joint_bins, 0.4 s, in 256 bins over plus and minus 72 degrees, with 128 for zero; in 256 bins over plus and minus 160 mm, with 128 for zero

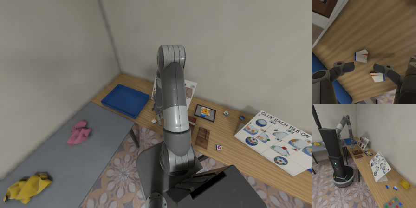R joints 19 43 3 126 77 -2 88, 504 -129 52, 19 -5 -98, -98 2 -19, 47, tips 0 -36 158, 30 125 157, 0 34 160, -30 123 158. Torso joints 861. Base. Head -25 53. Camera 8 125 922, 55 -26 -79, -42 -91 0

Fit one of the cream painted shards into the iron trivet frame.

94 136 90 119 104 161 149 78 128 128 128 128 128 128 128 128 128 128 128 128 128 128 128 128 128 128
